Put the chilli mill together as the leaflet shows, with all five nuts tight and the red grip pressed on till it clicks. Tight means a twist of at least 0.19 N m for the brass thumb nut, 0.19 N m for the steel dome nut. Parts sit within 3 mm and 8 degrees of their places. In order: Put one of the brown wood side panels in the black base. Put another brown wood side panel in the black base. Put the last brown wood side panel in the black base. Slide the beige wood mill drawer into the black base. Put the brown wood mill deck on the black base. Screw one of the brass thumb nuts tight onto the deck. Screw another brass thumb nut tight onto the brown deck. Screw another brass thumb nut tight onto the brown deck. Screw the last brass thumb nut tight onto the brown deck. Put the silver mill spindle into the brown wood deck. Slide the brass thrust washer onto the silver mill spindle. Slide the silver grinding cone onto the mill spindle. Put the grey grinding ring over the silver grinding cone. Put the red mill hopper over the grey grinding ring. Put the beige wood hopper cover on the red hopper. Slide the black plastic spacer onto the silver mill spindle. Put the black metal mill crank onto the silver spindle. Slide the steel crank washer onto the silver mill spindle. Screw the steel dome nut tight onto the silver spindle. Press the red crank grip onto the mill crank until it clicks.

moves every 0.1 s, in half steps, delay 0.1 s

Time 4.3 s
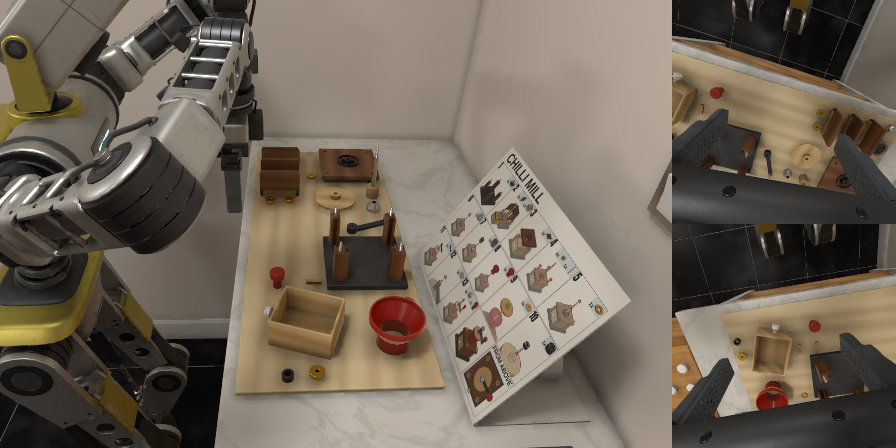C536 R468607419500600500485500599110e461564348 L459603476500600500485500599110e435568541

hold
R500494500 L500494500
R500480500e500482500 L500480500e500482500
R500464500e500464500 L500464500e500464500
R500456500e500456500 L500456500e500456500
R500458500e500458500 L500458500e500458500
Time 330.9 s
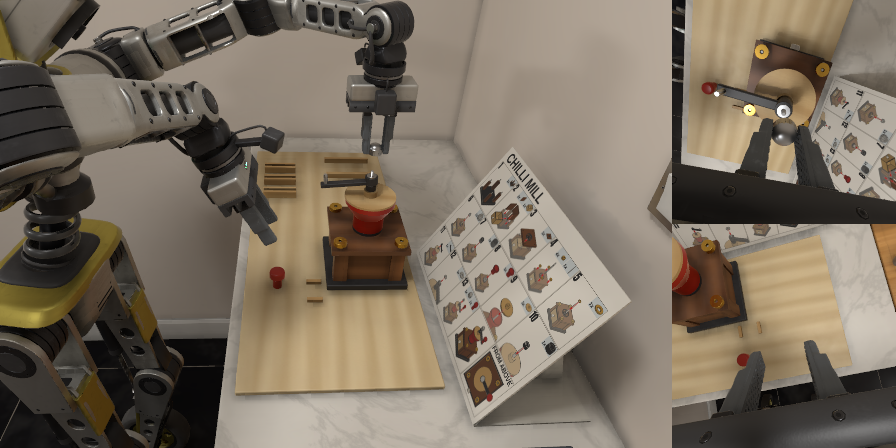C536 R483618410548588504508500400039e441545342 L524607456500600500599500512024e470560503

R505492588503500468500
R505488610503500459500e534476630
R506486623503500454500e527482653
R512490620503500454500e518498653
R519496608506500460500e510514636
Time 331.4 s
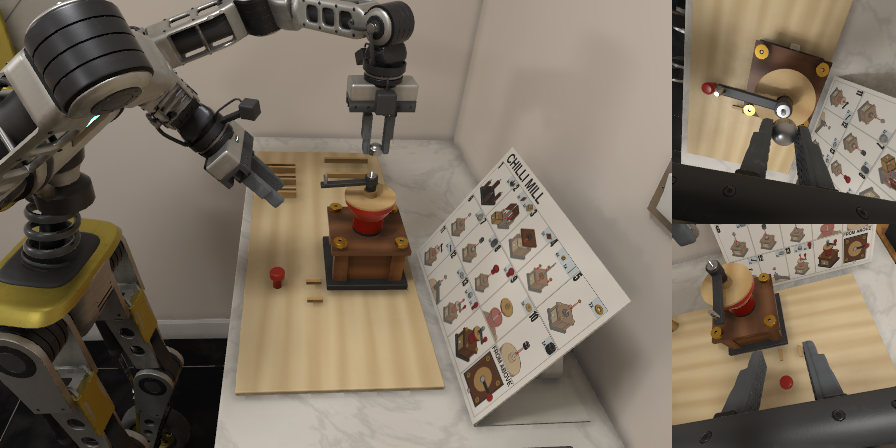C536 R484616435573568505508499400039e448540371 L524607456500600500599500512024e470560503

R529504581504500470500e507522600
R539512555502500479500e507528567
R547522529501500488500e511528534 L500500500
R551526510
R549526501e524534491
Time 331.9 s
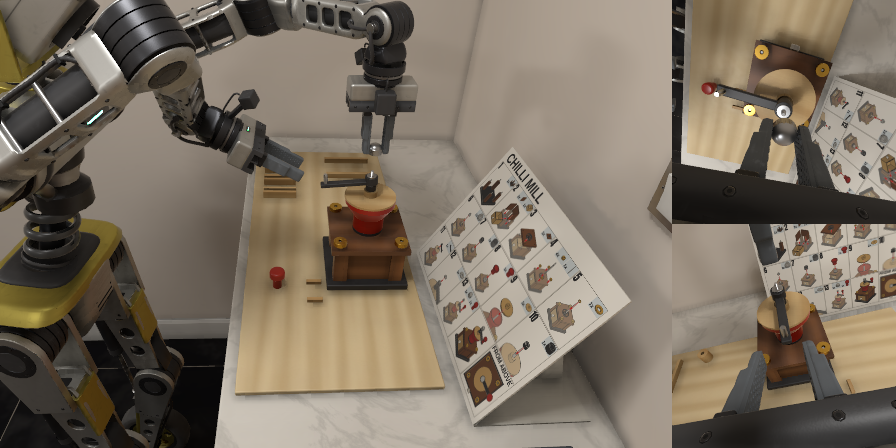C536 R493618455588547506507500400039e451546396 L524607457500600500599500512024e469560503

R545522501e528540485
R540520501e521532488
R533518500
R522512501
R513506500
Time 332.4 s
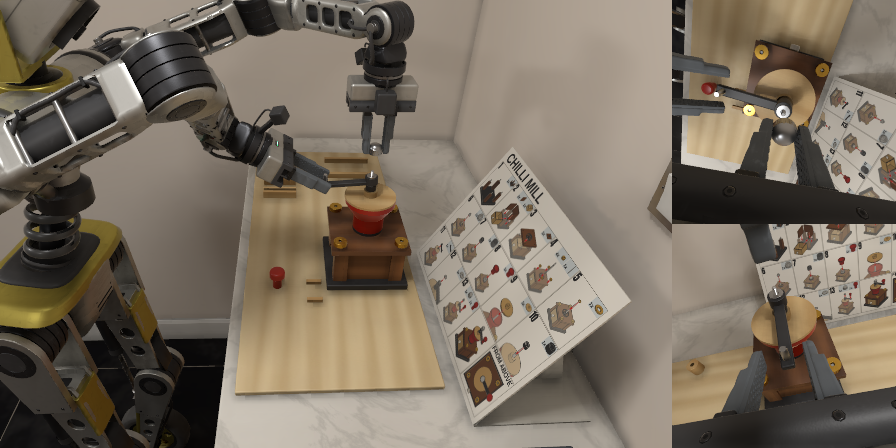C536 R505624456588547506507500400039e457555394 L524607457500600500599500512024e469560503

R504504500
hold
R500500500
hold
R500500500500500500476
L500508500
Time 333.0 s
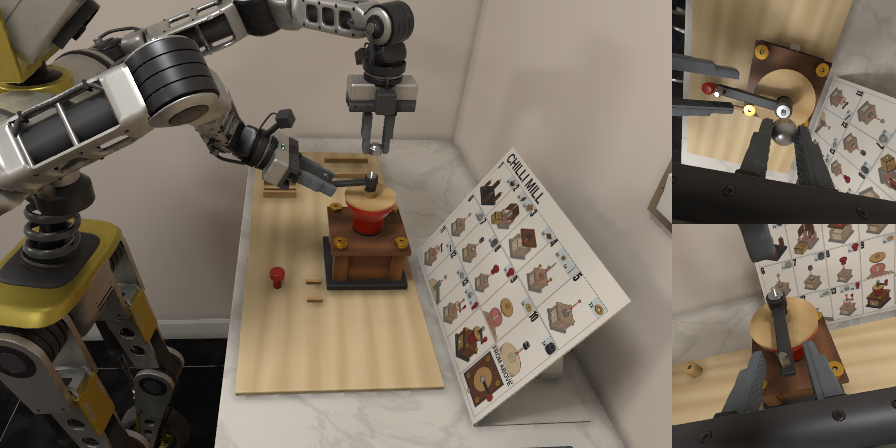C536 R506625456588547506507500400039e457556394 L524607457500600500599500512024e469560503

L500516500
L500528500
L498536501
L498534501
L498528501
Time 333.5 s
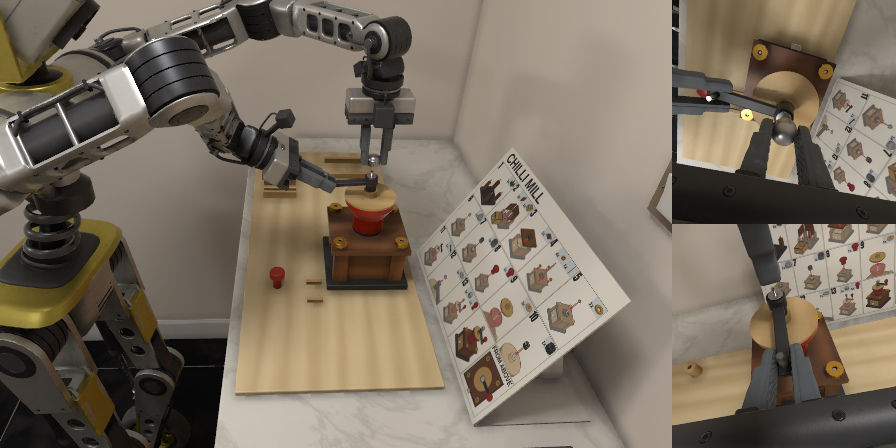C536 R506625456588547506508500400015e457556394 L524614457501600500599500512024e470562505

L500520500
L500514500
L500510500
L500508500500508500500
L500506500501546502500
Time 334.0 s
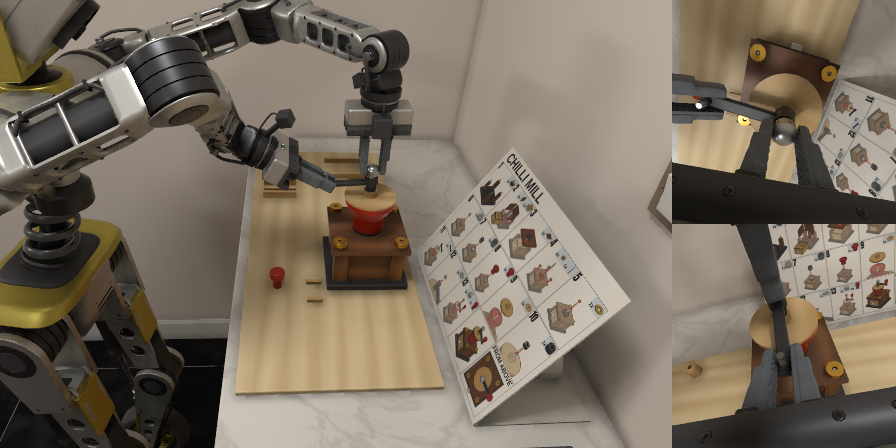C536 R506625456588547506507500400015e457556394 L524618457501600500599499511024e471564506

L500506500501586502500
L498506501501604502500
L498506501500608500500
L498506501501608502500e501504502
L500506500501608502500
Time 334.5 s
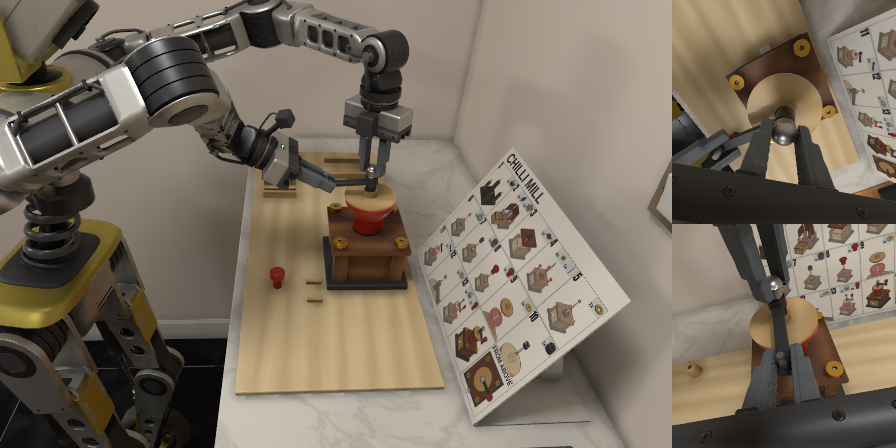C536 R506625456588547506507500400015e457556394 L524618457501600499575499434024e471567506

L500506500501608502500
L500506500500608500500
L500506500500608500500
L500506500500608500500
L500506500500608500500
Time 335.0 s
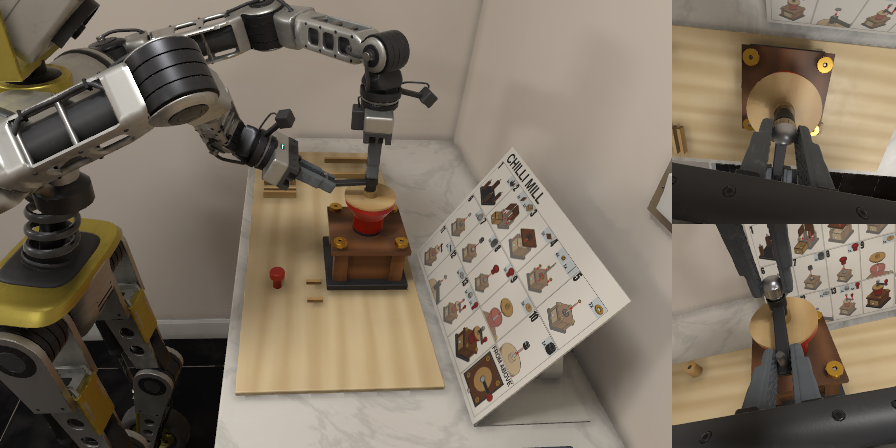C536 R506625456588547506507500400015e457556394 L524618457500600500485500401024e472568507

L500506500501608502500
L500506500501608502500
L500506500500608500500
L500506500500608500500
L500506500501608502500
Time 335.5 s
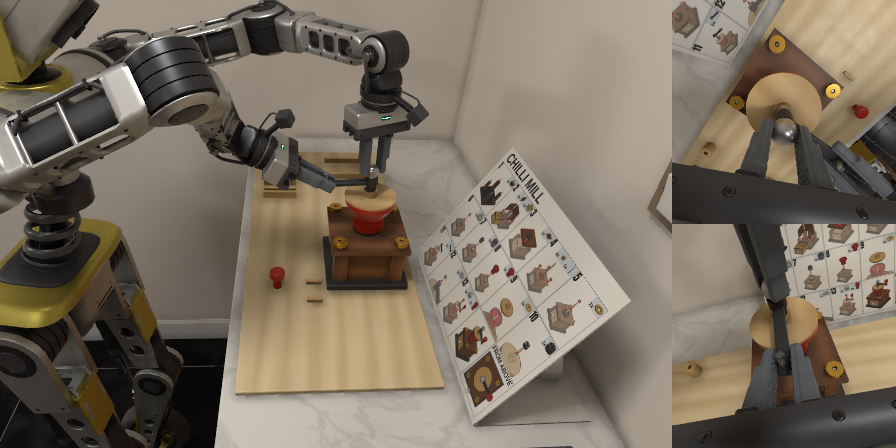C536 R506625456588547506507500400015e457556394 L524618457501600500413501452024e472571507

L500506500501608502500
L499506498501608502500
L500506500501608502500
L500506500501608502500e500504500
L500506500501608502500
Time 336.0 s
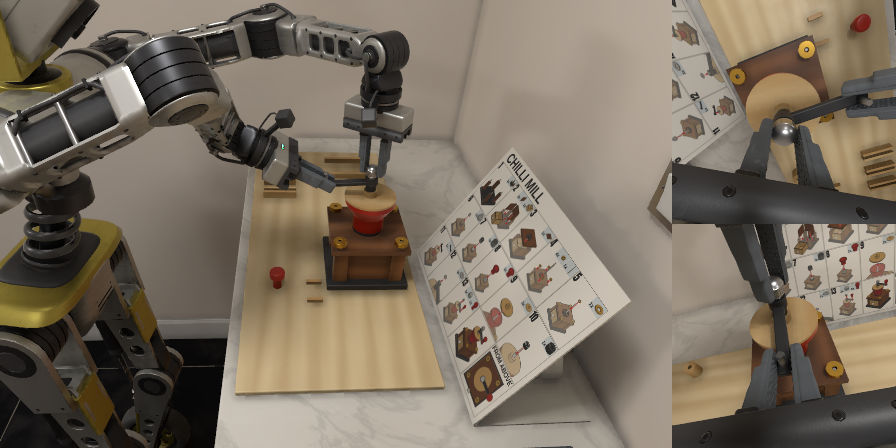C536 R506625456588547506507500400015e457556394 L524618457501600500418501557024e473573507

L500506500501608502500
L500506500501608502500
L500506500501610502500
L498506501501610502500
L497506499501600502500
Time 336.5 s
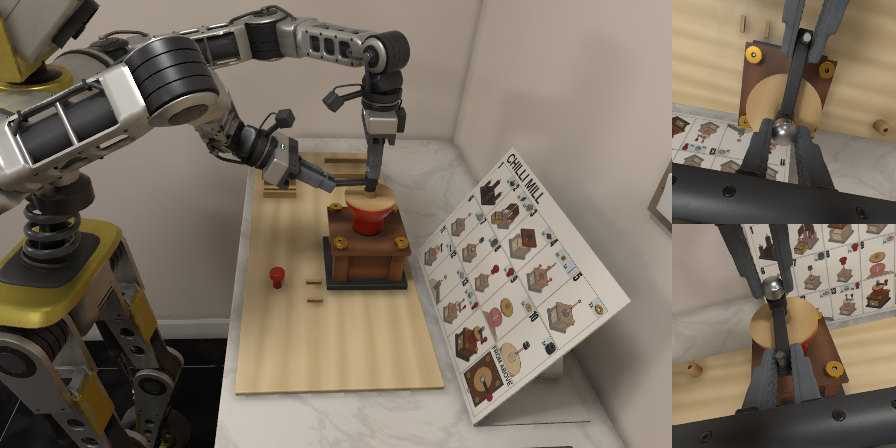C536 R506625456588547506507500400015e457556394 L524618457501600500506500600024e473574507

L499506498501562502500
L500506500500524500500
hold
L500506500
L500506500501500502510
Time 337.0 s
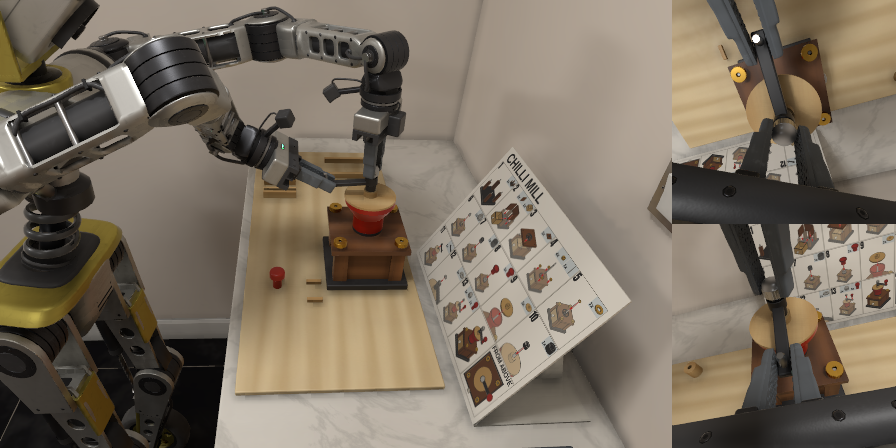C536 R506625456588547506507500400015e457556394 L524618457501600500542500591024e473574507

hold
hold
hold
L500498500500492500500
L500498500500456500500
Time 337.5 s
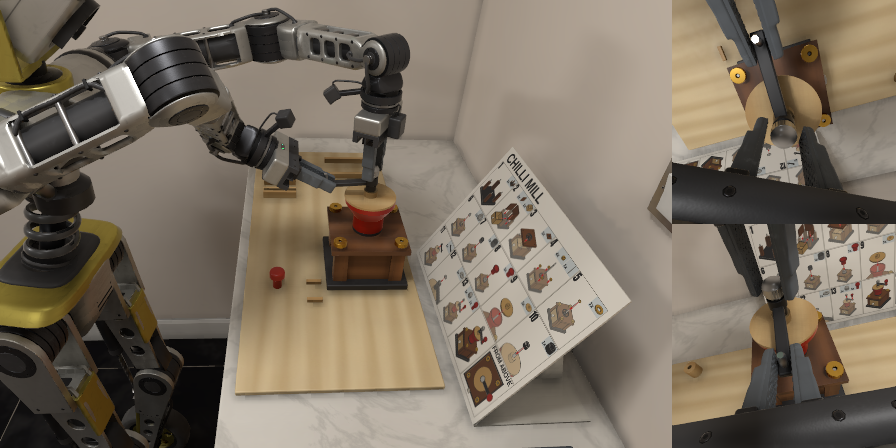C536 R506625456588547506507500400015e457556394 L524619457500600501542500591034e473575506

L500498500499418498500e500490500
L500498500499400498500
L500498500498398501500
L500498500498398501500
L500498500500396500500
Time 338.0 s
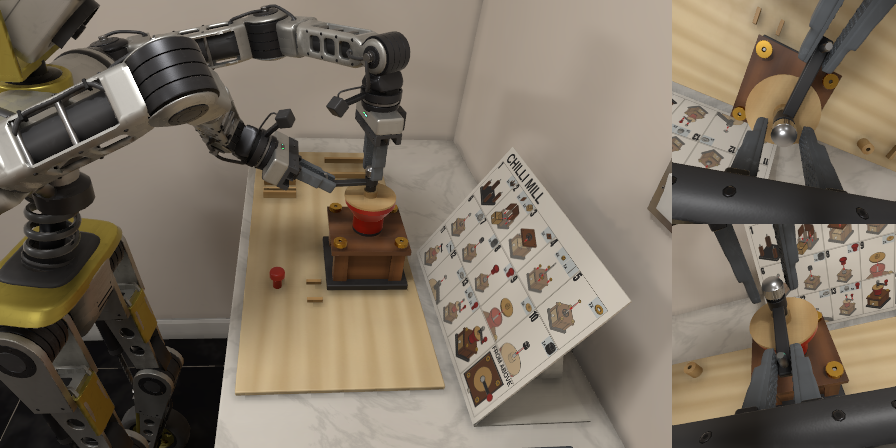C536 R506625456588547506507500400015e457556394 L524618457500600500463500593034e473573507

L498498501500396500500
L500498500500396500500
L500500500500398500500
L499500498500398500500e497488499
L500500500500396500500
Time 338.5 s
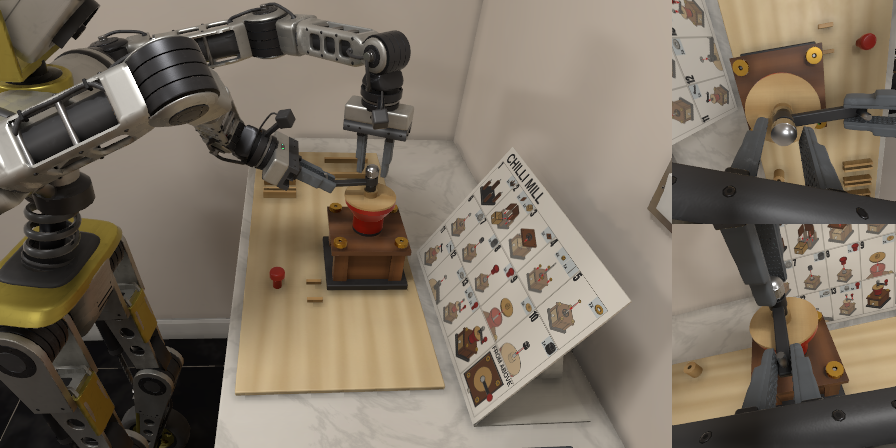C536 R506625456588547506507500400015e457556394 L524618457500600500405500530034e473572506

L500500500499396498500
L500500500499396498500
L500500500500398500500
L500500500500398500500
L500500500500396500500
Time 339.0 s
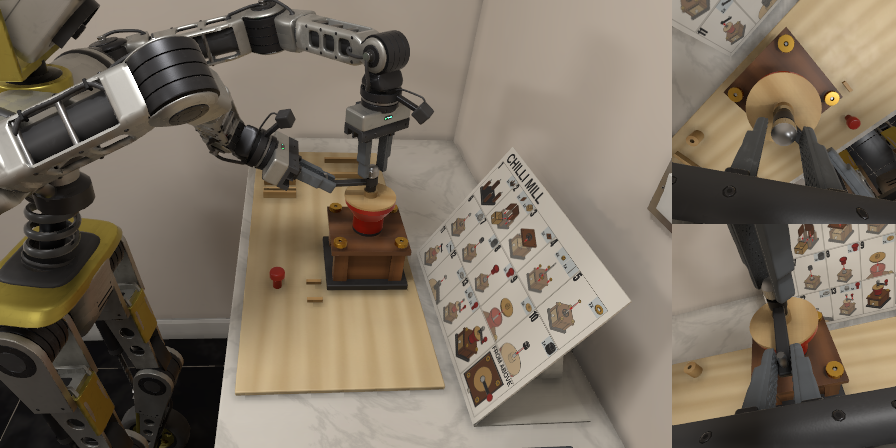C536 R506625456588547506507500400015e457556394 L524618457500600500422500438034e472570507

L500500500500396500500
L500500500500398500500
L500500500500398500500e497486497
L500500500500396500500
L500500500499396498500
